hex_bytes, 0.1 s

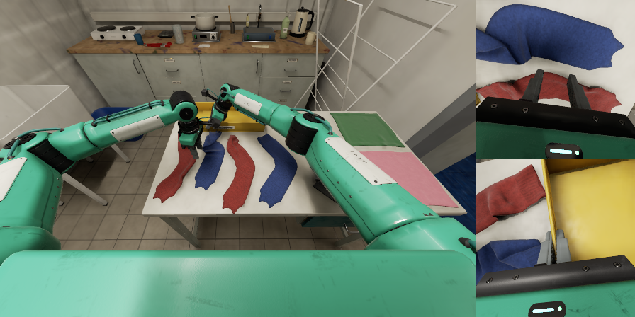R -149 526 622, -57 82 0, 0 0 100, 5. L -163 487 418, 0 100 0, -15 0 -99, 40. Base. Head 0 52. Camera 1426, 0 79 62, 100 0 0

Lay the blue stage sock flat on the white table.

800800800800800800FF586C89F8317FB7FF810A39800800800800800
